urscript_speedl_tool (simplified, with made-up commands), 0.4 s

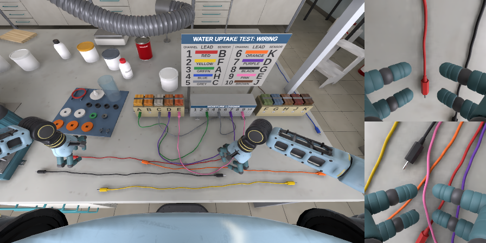R 197 620 197, -24 96 -17, -59 0 81, 15, tips 19 -16 109, 19 15 109, -19 16 109, -19 -15 109. L -448 607 230, 0 100 0, -3 0 -100, 29, tips 19 22 109, 19 -23 109, -19 -22 109, -19 22 109. Base. Head 0 56. Camera 644, 0 83 56, 100 0 0

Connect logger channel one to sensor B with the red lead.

right: speedl(in_tool([-0.003, -0.002, 0.040, 0.03, 0.00, -0.10]), a=5)
right: rq_move(220)
right: set_thumb([0.000, 0.000, 0.000])
right: set_index([0.000, 0.000, 0.000])
right: set_middle([0.000, 0.000, 0.000])
right: set_ring([0.000, 0.000, 0.000])
left: speedl(in_tool([0.000, 0.000, 0.000, 0.00, 0.00, 0.00]), a=5)
left: rq_move(189)
left: set_thumb([0.000, 0.000, 0.000])
left: set_index([0.000, 0.000, 0.000])
left: set_middle([0.000, 0.000, 0.000])
left: set_ring([0.000, 0.000, 0.000])
set_base([0.000, 0.000, 0.000])
set_head([0.00, 0.00])
